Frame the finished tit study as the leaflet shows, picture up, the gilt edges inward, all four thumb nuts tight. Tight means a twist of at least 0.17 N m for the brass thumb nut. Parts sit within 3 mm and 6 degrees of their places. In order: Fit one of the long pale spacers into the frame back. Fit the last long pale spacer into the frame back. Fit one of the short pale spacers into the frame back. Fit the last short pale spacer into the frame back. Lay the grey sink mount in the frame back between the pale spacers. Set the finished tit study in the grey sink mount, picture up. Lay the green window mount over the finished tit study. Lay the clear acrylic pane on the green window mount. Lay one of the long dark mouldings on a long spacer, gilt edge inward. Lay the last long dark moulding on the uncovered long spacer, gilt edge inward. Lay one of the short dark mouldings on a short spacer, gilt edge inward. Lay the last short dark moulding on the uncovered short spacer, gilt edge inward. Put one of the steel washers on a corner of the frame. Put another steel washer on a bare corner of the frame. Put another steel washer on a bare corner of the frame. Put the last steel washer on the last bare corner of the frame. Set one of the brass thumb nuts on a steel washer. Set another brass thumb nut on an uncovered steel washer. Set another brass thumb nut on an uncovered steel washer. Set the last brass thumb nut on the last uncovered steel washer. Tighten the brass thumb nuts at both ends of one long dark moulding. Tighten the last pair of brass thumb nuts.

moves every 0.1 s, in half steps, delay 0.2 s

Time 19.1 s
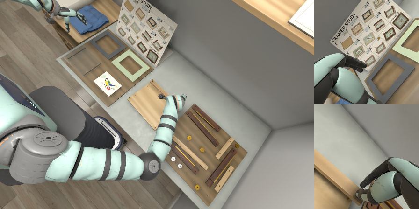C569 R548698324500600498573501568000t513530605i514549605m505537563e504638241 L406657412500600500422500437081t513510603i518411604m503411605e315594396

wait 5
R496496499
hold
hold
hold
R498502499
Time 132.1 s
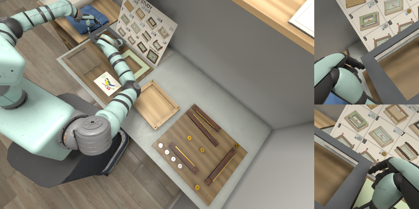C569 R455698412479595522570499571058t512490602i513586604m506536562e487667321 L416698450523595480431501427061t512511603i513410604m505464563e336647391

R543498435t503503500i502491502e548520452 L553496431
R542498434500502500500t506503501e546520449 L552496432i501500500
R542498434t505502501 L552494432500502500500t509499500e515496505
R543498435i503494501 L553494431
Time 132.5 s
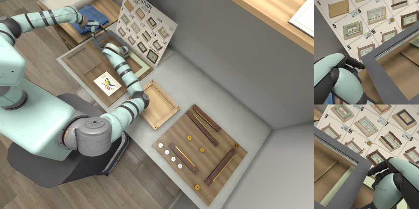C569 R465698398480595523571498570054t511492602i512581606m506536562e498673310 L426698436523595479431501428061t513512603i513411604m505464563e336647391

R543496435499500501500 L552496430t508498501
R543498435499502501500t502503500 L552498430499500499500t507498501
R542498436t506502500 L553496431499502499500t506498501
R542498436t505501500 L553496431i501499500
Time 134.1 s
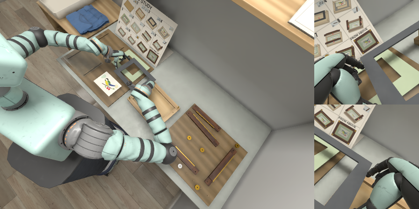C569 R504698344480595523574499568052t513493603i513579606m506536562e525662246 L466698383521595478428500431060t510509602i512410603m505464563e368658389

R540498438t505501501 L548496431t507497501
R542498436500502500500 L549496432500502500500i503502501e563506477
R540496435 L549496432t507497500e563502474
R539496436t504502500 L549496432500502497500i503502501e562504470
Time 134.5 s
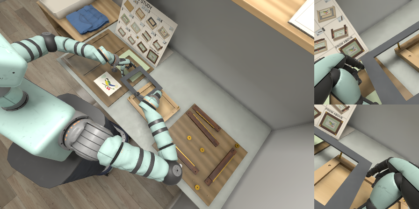C569 R514698330480595524574499567052t512493603i513579606m506536562e526647230 L477698370521595478427500431059t510509602i513410603m505464563e380661385

R540496438 L548496431
R540496438500502500500i502497501 L546496432t505498501
R534504443t505501500i503497501 L543504438t506499501i503503501
R527516453 L536516447500502500500t506498500i502504501
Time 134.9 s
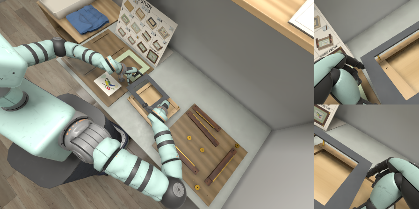C569 R526698314480595524575499566051t512494603i513579606m506536562e522630218 L489698354521595478426501432058t511508602i513410603m505464563e393662378

R517528468 L525528463t505497500i502504501
R506536486t506500500i503497500 L513534479t506498500i502505501
R497528497 L503528489t505497501i503506502
Ri503498500 L500514494t506498501i503507502
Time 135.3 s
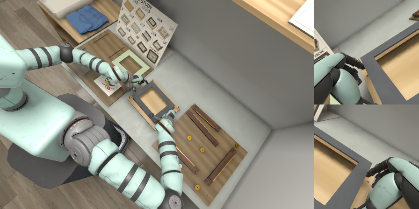C569 R531704306481595524575499566052t513494603i513579606m506536562e519630214 L494704347520595478426500433058t510508602i513412603m505464563e399664372

R493500501500500500500t505501500 Li503509503
Ri502498501 L499496493t505496501i503509503
Ri502497501 L499496493499500499500t506496501i503510503
Lt506496501i503510502
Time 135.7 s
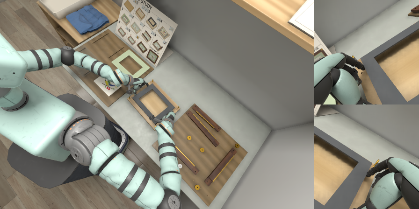C569 R531706306481595523575499566052t513493603i514579606m506536562e519632214 L494706347521595478426501433059t511510602i513414604m505464563e398665371

Lt505497501i503509502
Lt505497501
R493500504 L500500492
R491506508 L500508492t503497500
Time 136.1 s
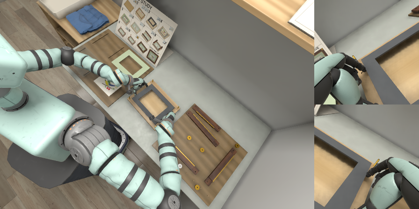C569 R531706306481595523575499566052t512493603i514579606m506536562e519632214 L494706347521595478426501432056t512510602i513419606m505464563e398665371

R491508508501498501500 L500510492499500499500t503497501
R491508505i502498501 L500508492t505497500
R494504503 L502504493t506497501
R496500501 L499500496i505507501
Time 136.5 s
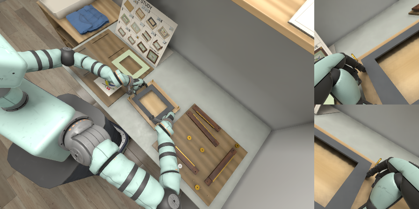C569 R530708307480595523575500566052t511493602i513579606m506536562e519635214 L494709347522595478427501432055t510509602i512418606m505464563e398667370

R496500498 L496498496t505497501
R497498497i503499500 L496496498t505498501
R499496496 L494496500t503499500i504505501e500492506
R502494496i501500500 L493494501t500499500i503505502
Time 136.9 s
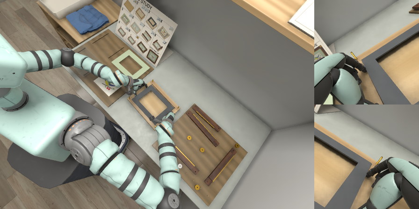C569 R531709306480595523575499567052t512493602i514578606m506536562e519635214 L494709348522595478427501432052t514507603i514421606m505464563e397667370

R502490496i500501500 L494490503i502505502
R500486497i499506499 L496488501t500502501i501503500
Ri498509498 L496490501t500503501i501501500
Rt502501500i498508498 Lt500504500i501498499
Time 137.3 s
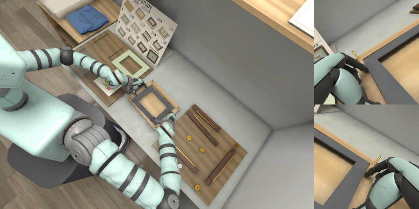C569 R532708305480595524575499567052t515493603i515580606m506536562e519633213 L493708349522595478427501432050t514507603i516425607m505464563e397666372

Ri499505498 Lt498502500i501497500
Rt503501500 L497496497i500497499
Li500497499
Rt502500500 Li499498499
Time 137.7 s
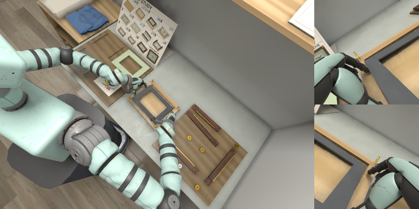C569 R532708305480595524575499567055t516494603i513587605m506536562e519632213 L493708349522595478427501432055t513510603i516421607m505464563e396666372

Rt501500500 Li499499500
R497494500t500501500 Li498501500
L497496500
Li498501500
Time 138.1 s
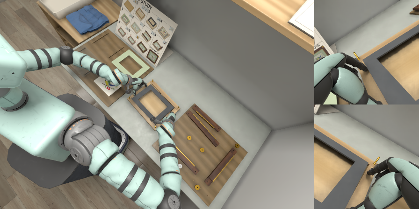C569 R532708305480595524575499566054t517494603i513585605m506536562e519632214 L493708348522595478427501432056t513510603i514419606m505464563e396666372

Rt497497501 Li499494499
Rt497496501 Li499492499
Rt497496501 Li500493498
Rt498498500
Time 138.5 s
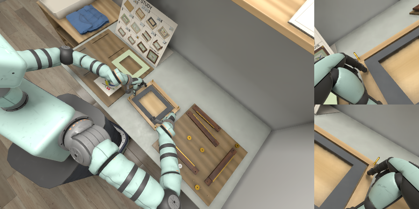C569 R532708305480595524575499566056t515492603i513585605m506536562e519632214 L493708349522595478426501432058t513510603i513415605m505464563e396666372

R486496497501500499500t499499500 L495496491
R465496492503502494500 L491494473503498497500i500497499
R449496490506504492500 L487494457506498495500
R445496488506502492500e463544466 L486494447506498492500
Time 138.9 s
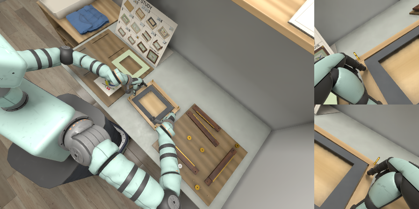C569 R530708305481595524575498566058t513490603i513586605m506536562e516635211 L492708347522595478427501432058t513510603i513415605m505464563e396667371

R449496490504502493500e467538476 L487498451506496492500
R461500493506502495500e468534478 L490502463506498495500
R475504496 L494504479503498497500
R492504500 L500504492
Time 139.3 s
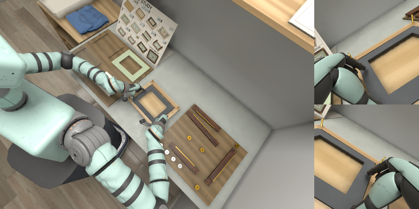C569 R518708303487595529576490564059t513490603i513586605m506536562e508645205 L490708336528595483428509431059t513510603i513413604m505464563e397671367

R501502504 L504502502501500499500
R505500506 L505500506
R508498506 L505498506
R508496506 L507496507
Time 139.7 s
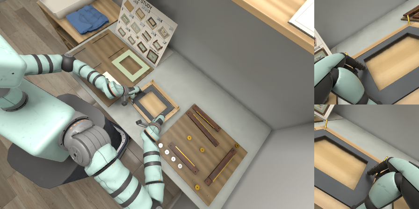C569 R518709304487595530576490564059t513490603i513586605m506536562e508646205 L491709336529594484429510430059t513510603i513412604m505464563e397672366

R505496506 L505496506
R501498504 L501496504
R498498504 L498498504500500500500
R498496504 L498498504
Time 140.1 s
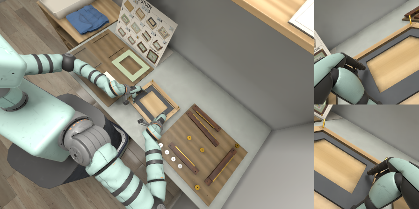C569 R520709305487595530576490564059t513489603i513586605m506536562e509646206 L492709337529595484429510430060t513511603i513412604m505464563e398671366

R498496504 L498496504
L500496503
R500498500
R501496499 L500498500
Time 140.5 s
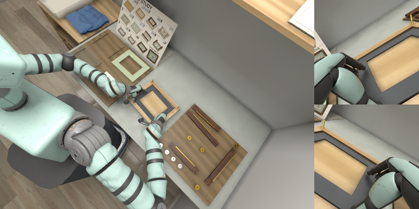C569 R520709306487595530576490564059t513489603i513586605m506536562e510647207 L493709338528595484429510430060t513511603i513412604m505464563e398671366

R501496499 L500498500
hold
R497494500 L499494499
R496490498 L497490497
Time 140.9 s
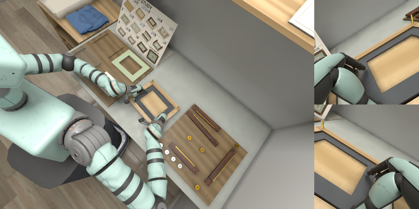C569 R521709306487595530576490564059t513489603i513586605m506536562e510646207 L493709338528595484429510430060t513511603i513412604m505464563e398671366

R496490498 L494488497
R496492498
hold
hold
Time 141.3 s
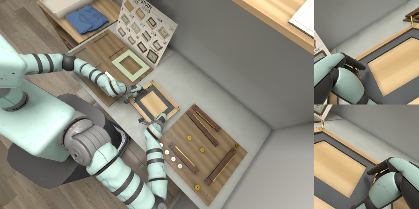C569 R520708306487595530576490564059t513489603i513586605m506536562e510645207 L493707338528595484429510430060t513511603i513412604m505464563e398671366

hold
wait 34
R499474499 L499472499e507486507
R497452503t500503501i500497501 L494450503t500493501i500503501e507480513
R486450524500498500500t500508501i500495500 L474448519499498501500t500491501i500505501e486486524
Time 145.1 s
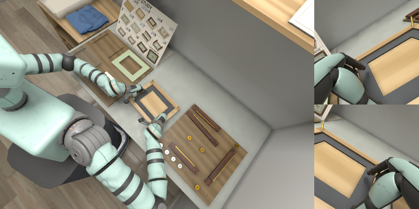C569 R520707306487595530576490564059t513489603i513586605m506536562e511644207 L493707338528595484429510430060t513511603i513412604m505464563e399670367

R474456549499496501500t499510501 L451460538499496501500t500492501i500505501e462496535
R465472574499492501500t499506500i499497499 L433478557499494501500t500495500i500504500e439502543
R459488591499490501500t500501500 L421492568497492503500i500500499e423502547
R456494596497490503500t500509501i500490501m500500499 L416496571497492503500i500498499e414500545
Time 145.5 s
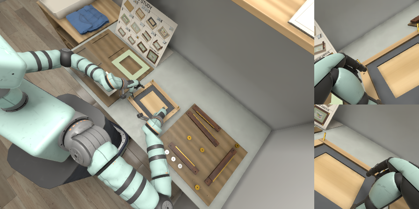C569 R517698313486595529575491566048t513498605i513580605m506536562e518643216 L486697344528595484430509429047t513502604i513420607m505464563e391668374

R456496596497488503500t500502500i500499500m499500500 L413498571497492503500i500497498e409496541
R454496595499488501500 L414498572497492503500i500497498e408490537
R454494595499488501500m500500501 L416498571497492503500i500497498e407484532
R454494595498488504500i500502500 L414498569497492503500t500495501m500500499e406478525
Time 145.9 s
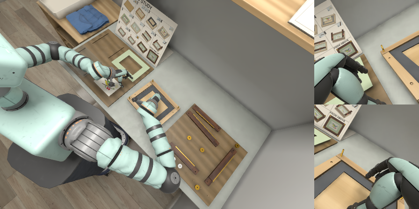C569 R508697334483595526569493572041t513502605i513576606m505536562e525658238 L468697360528595484435507425044t513500604i513423607m505464563e371667383

R453496596498490504500t500499500 L413498571497492503500t500483501i500508501m500500498e403472519
R452496595499490501500 L414498572497490503500t500501500i500496498m500499500
R450496590499488501500 L416498571496490504500i500494498
R435496577500488503500 L416498571497492503500i500491497m500500501
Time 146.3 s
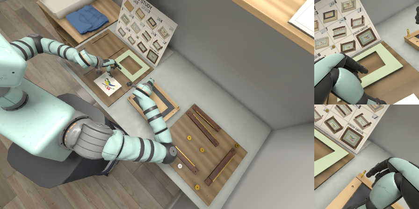C569 R497697358479595522562496578045t513500604i512579605m505536563e523669263 L447697377528595484440504420032t513491605i513428608m505464562e349662387

R419496559500490503500 L416498571497492503500i500495498
R409496549499490501500 L416498568497492503500i500496498
R404496543499490501500 L417496569498492504500i500496498
R404496541499490501500 L417496569498492504500t500487501i500504501m500500499e431444488
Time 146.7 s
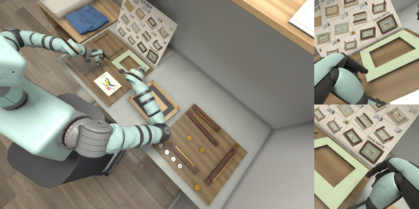C569 R480697373476595518555499583045t513500604i512579605m505536563e516674283 L429697393527595483445500416044t513500605i513423607m505464563e329653387

R405496542499490501500 L421498565499492501500t501473499i501519501m500500497e440446485
R407496541497490503500 L453496541t502463494i502532498e466470490
R411498537497490503500 L484496512t500511499i500488497m500500501
R446498521500494503500 Li499481497
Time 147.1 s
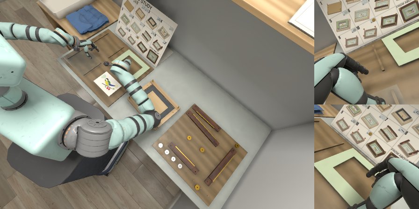C569 R459697382473595514549501587045t513500604i512579605m505536563e504677299 L414697406527595483449499414012t514477604i514441608m505463560e317643384

Lt499506501i499499497
R502496496 Lt499497499i499508498
Lt500498499i500503499
Lt500510500i500489500
